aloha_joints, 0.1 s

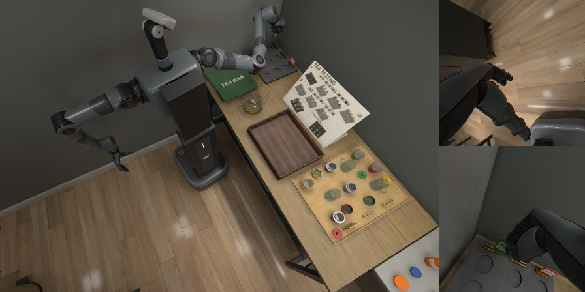R joints -37 58 50 87 34 -75 68, 193 -853 1019, 14 -6 -99, -19 -98 4, 0, tips 16 39 123, 24 54 125, 6 55 124, -14 43 56. L joints 16 95 -94 95 -94 34 -64, 96 472 683, -15 -50 -85, 44 -80 40, 96, tips 17 13 122, 29 -106 123, 6 -107 125, -18 -107 121. Torso joints 687. Base. Camera -702 179 2000, 36 -20 -91, -56 -83 -4
[0.282, 1.664, -1.647, 1.664, -1.648, 0.600, -1.115, 1.00, 0.017, 0.013, 0.122, 0.029, -0.106, 0.123, 0.006, -0.107, 0.125, -0.018, -0.107, 0.121, -0.642, 1.011, 0.873, 1.514, 0.599, -1.311, 1.188, 0.00, 0.016, 0.039, 0.123, 0.024, 0.054, 0.125, 0.006, 0.055, 0.124, -0.014, 0.043, 0.056, 0.687, 0.000, 0.000, 0.000]

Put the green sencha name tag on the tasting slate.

[0.282, 1.664, -1.647, 1.664, -1.648, 0.599, -1.116, 1.00, 0.017, 0.013, 0.122, 0.029, -0.106, 0.123, 0.006, -0.107, 0.125, -0.018, -0.107, 0.121, -0.551, 1.065, 0.770, 1.329, 0.595, -1.189, 1.156, 0.00, 0.018, 0.054, 0.118, 0.023, 0.044, 0.121, 0.006, 0.049, 0.122, -0.014, 0.043, 0.056, 0.687, 0.000, 0.000, 0.000]
